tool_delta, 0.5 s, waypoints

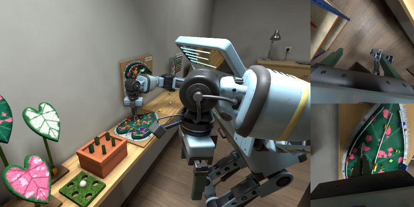R -132 504 951, 0 100 8, 100 1 -9, 4. L 85 309 296, 0 100 0, -4 0 100, 110. Base. Camera 1390, 0 41 91, 100 0 0

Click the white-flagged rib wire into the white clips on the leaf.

R498499520500500500496 L500500500 B500500500
